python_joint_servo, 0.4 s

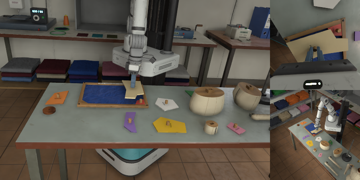R joints -45 27 141 -7 10 -76, 303 236 799, 5 2 -100, 79 61 5, 13. Torso joints 467. Base. Camera 1059 948 1294, -66 -60 -45, -70 71 7
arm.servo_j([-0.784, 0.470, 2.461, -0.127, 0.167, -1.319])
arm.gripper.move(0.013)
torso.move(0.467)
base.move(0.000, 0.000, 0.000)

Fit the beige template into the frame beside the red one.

arm.servo_j([-0.785, 0.485, 2.463, -0.142, 0.150, -1.302])
arm.gripper.move(0.000)
